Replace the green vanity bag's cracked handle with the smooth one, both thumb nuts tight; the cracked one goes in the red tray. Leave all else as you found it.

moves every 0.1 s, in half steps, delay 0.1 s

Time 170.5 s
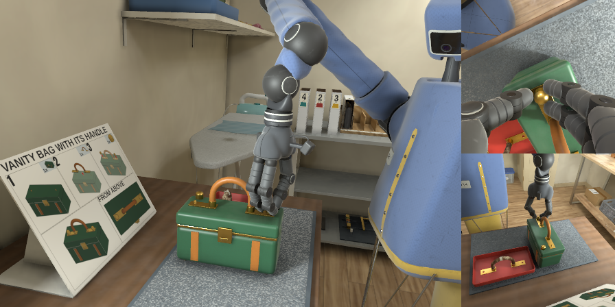C516 R526583449500600500433500426014t500481677i515516678m485519678e536462553

R501498499501494501500t500499500i500502500m500500499
R501498499501468501500t500499500i500502500m500499500
R501498499500438500500t500499500
R500498500500418500500e518478496
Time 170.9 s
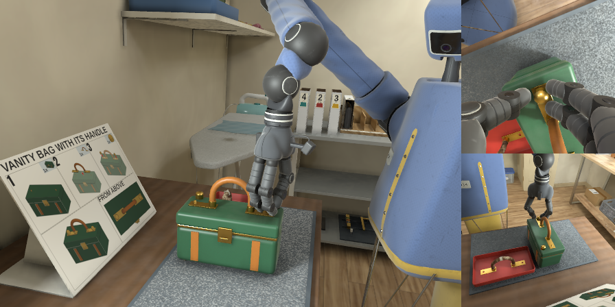C516 R526583449500600500442500419018t500479677i515519678m485520678e537461553

R499498499499408501500
R499498499500404500500e524472490
R499498499500404500500t500503500i500498500m500497500
R500500497499412501500t500505500i500496500m500495500e524476487
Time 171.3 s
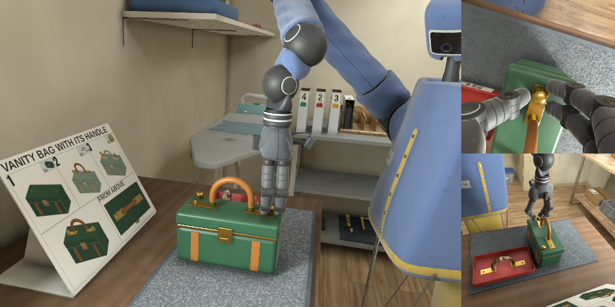C516 R526583449500600500506500400019t500478677i515520678m485520678e542455551

R500500497499422501500t500505500m500495500
R500498497500450500500t500505500i500496500m500495500
R501498499500482500500t500500499i500496501m500499500
R501498499500496500500t500504498i500499500m500497499
